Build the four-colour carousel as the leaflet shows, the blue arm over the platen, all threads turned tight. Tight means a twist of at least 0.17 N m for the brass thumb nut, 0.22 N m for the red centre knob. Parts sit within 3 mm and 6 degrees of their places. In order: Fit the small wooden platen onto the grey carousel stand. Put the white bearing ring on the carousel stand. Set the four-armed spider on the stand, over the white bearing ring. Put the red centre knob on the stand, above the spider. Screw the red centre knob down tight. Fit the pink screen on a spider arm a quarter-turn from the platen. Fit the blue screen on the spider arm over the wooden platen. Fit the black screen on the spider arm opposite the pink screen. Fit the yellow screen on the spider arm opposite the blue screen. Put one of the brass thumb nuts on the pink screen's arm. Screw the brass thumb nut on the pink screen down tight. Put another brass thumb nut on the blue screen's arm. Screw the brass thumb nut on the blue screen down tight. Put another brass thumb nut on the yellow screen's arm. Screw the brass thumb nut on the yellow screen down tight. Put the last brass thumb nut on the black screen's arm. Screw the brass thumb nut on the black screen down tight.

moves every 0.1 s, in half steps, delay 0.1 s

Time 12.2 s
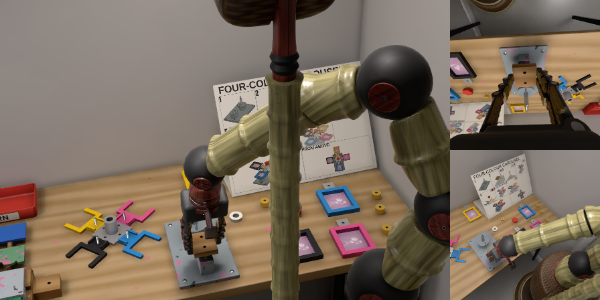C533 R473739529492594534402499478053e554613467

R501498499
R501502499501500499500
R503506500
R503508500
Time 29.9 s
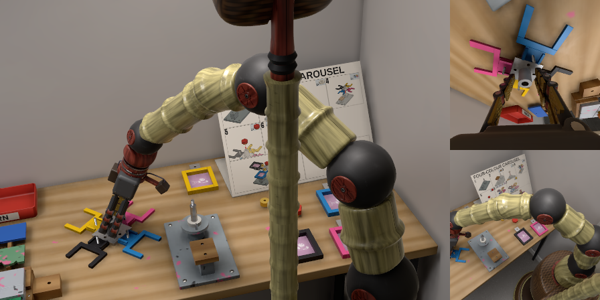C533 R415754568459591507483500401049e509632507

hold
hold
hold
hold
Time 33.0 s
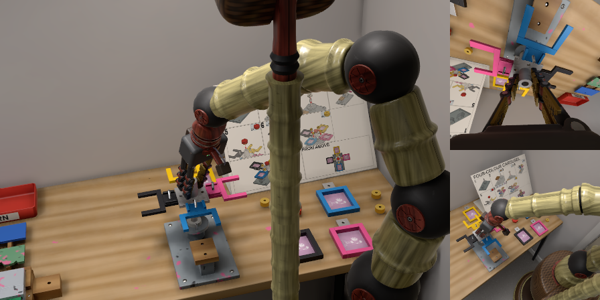C533 R467722559477591533419500442029e551609472

hold
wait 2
R503498497
R503504497501502501500
R503506497
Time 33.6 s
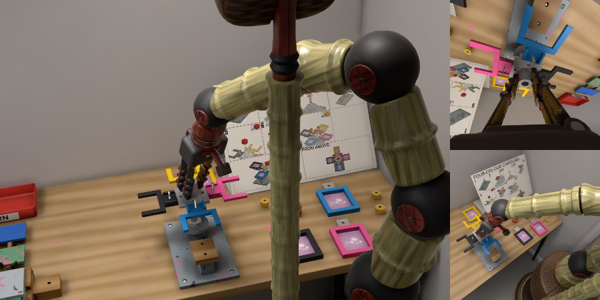C533 R467722559477591533419500442029e551609472

R503506497
R501506499
R501506499
R503504497
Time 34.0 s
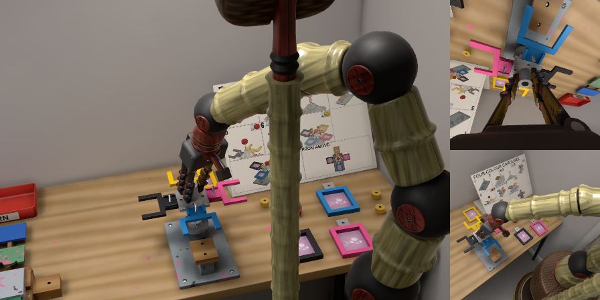C533 R467725559476591534418500443029e550609472

R504504496
R503506497
R501506499
R501506499
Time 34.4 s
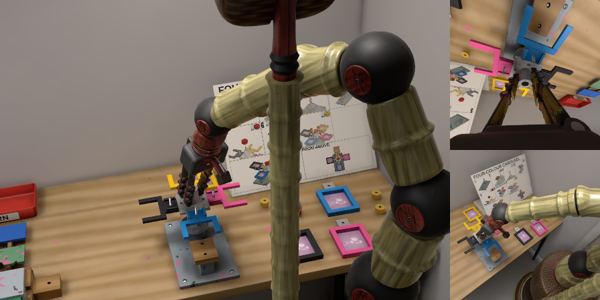C533 R467727558476591534418500443029e549610473

R503504497
R503506497
R503508497
R503506497
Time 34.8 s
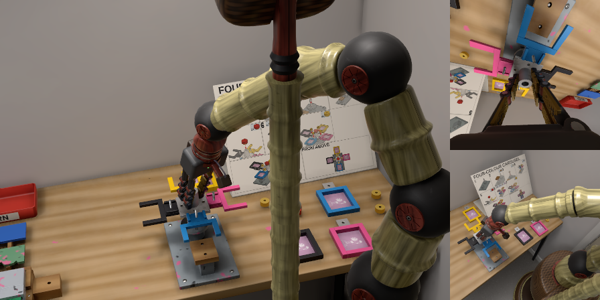C533 R467729559476591534418500443029e548610474

R503504497
R503506497
R503506497
R503506497
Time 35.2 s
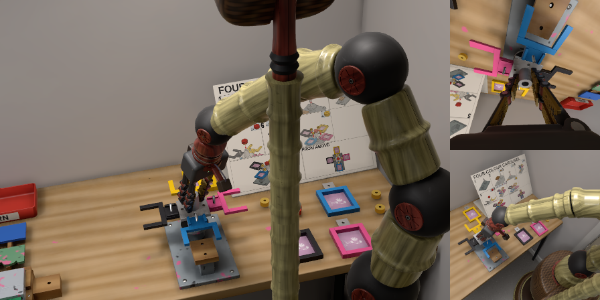C533 R467732559476591534418500443029e547611475

R503504497
R503504497
R501504496
R501506496
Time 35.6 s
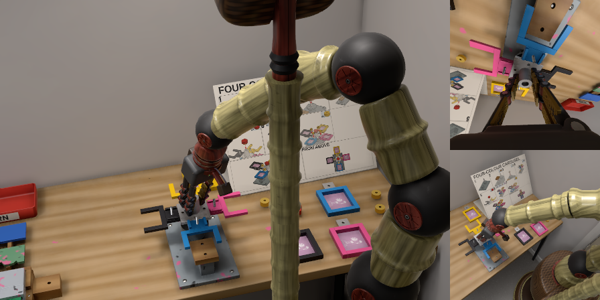C533 R467734559476591534418500443029e546611476

R503506497
R503506497
R503506497
R503506497
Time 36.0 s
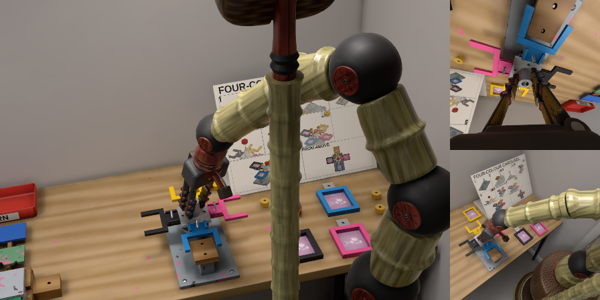C533 R467737559476591534418500443029e545612477

R501504496
R501504496
R501506496
hold
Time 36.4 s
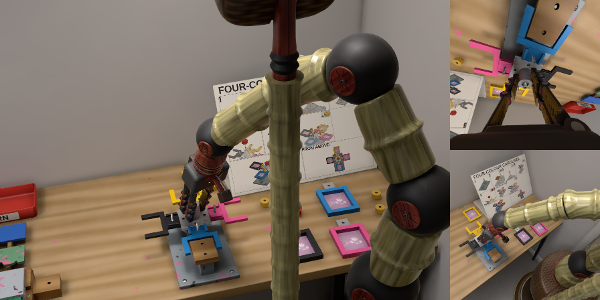C533 R467739559476591534418500443029e544612477

R503502497
hold
hold
R503502497499500499512
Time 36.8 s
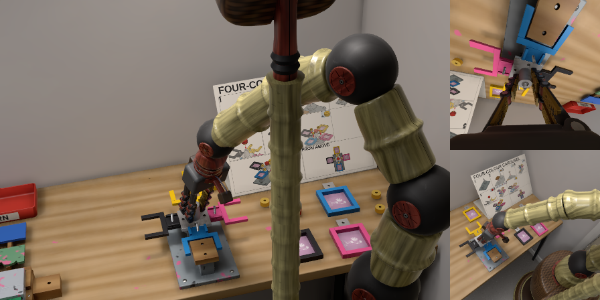C533 R467739559476591534418500443029e544612478

R503500497
hold
hold
hold
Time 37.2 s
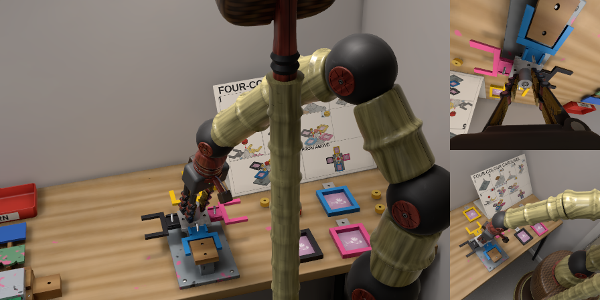C533 R467740558477591534418500443032e544612478

R503496497
hold
hold
hold
R501486499
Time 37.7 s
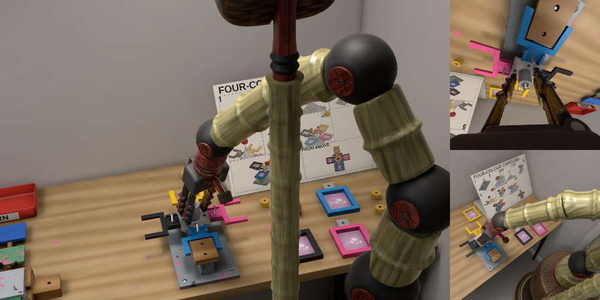C533 R467740558477591534418500443041e544612478

R501472499
R506452500
R514436503497504500500
R531432508493510501500
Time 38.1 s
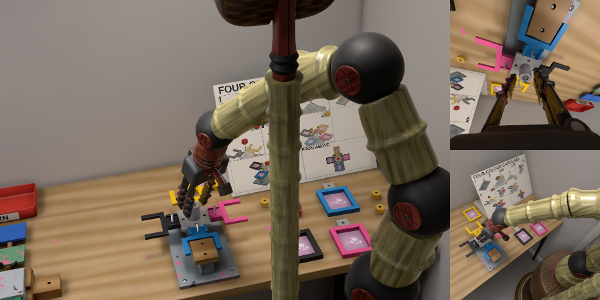C533 R468733559477591534418500443041e546611476

R550442515489516503517
R569464524489522503500
R584486529490528504500
R589508532494530506500
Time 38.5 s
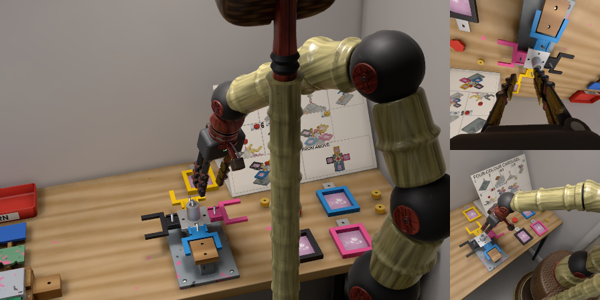C533 R479723563479593529411494455041e552609471

R589524532500532506500
R591536530500532503500
R589540529499532501500
R585548528493530499500
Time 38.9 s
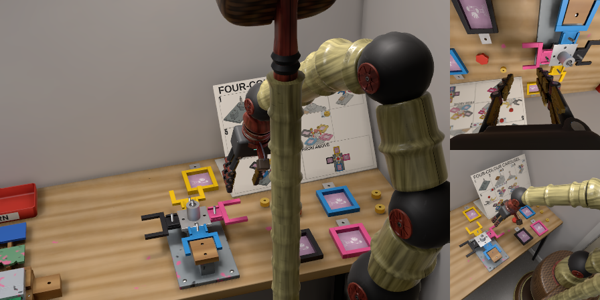C533 R499729570482593532403489477058e555609470

R581548526486528497500
R572544523479524493500
R562540519473522490500
R555538515470520490500
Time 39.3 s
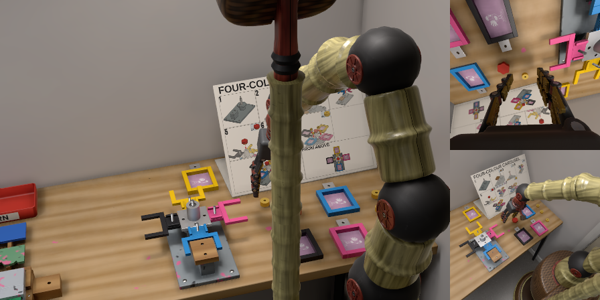C533 R515739576490597522401490497058e552610479

R552536512472518489500
R550534512476516490500
R543532511482514490500
R530528507490510493500
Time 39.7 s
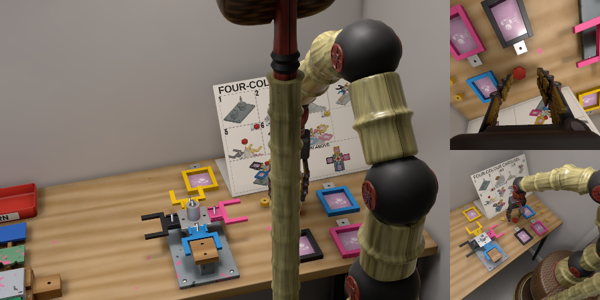C533 R525747579498600503401498512058e549614495

R516520501497506497500
R507508499
R503500497500500500500
R501498499
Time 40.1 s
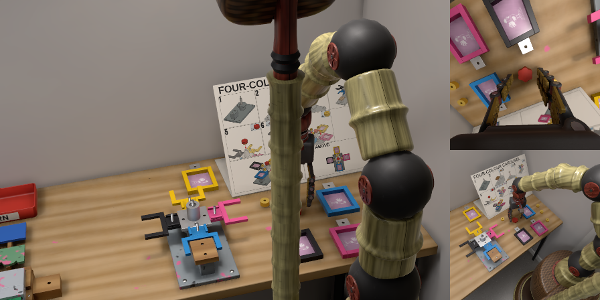C533 R528751580500600499401500516058e548616501

hold
hold
hold
R501502499
R501508499
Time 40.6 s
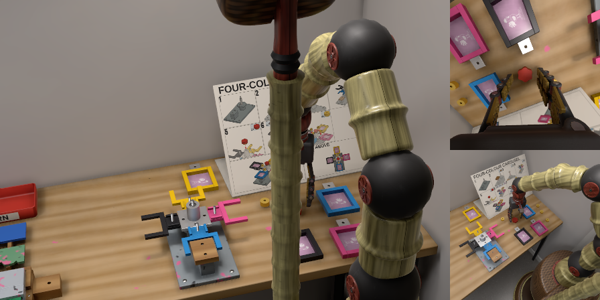C533 R528751580500600499401501516058e548616501

R501518499
R501526499501502501500
R501522499
R503512497
